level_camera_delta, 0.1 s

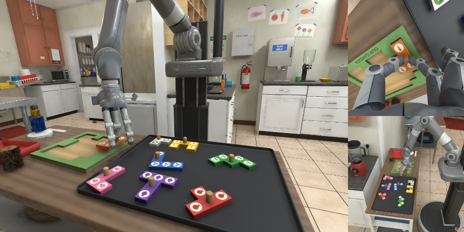R -232 234 632, 1 100 -7, 52 -6 -85, 8, tips 0 -17 175, 30 95 176, 0 15 178, -30 94 176. Base. Camera 292, -1 25 97, 100 3 0

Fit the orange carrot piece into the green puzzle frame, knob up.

R500506501500500500492t500517493i500500500m500473487 B500500500
